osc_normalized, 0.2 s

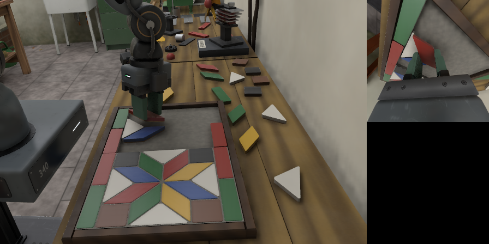R 378 83 40, -8 -11 -99, 62 77 -13, 30. Camera 541 -528 365, -12 86 -50, 99 10 -6

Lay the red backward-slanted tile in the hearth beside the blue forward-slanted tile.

[-0.002, 0.006, -0.033, 0.000, 0.000, 0.000, 0.49]
